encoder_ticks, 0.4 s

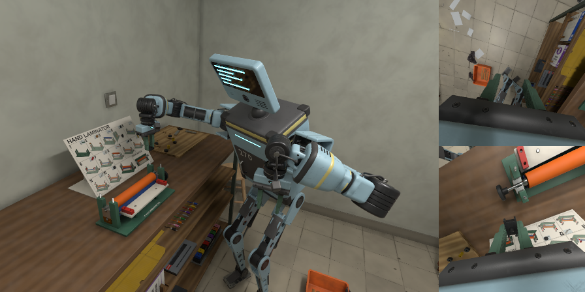R joints 122 58 -78 100 -83 107 -66, 496 -336 198, 0 0 -100, 94 34 0, 23. L joints 127 71 -75 123 108 -109 -94, 380 338 221, 0 0 -100, 51 -86 0, 48. Torso joints 414. Base. Camera 927 744 719, -57 -71 -41, -79 61 5
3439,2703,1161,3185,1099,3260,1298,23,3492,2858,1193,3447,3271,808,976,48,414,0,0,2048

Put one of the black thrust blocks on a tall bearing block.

3424,2604,1138,3200,1096,3215,1302,0,3491,2858,1192,3448,3271,810,977,48,415,0,0,2048
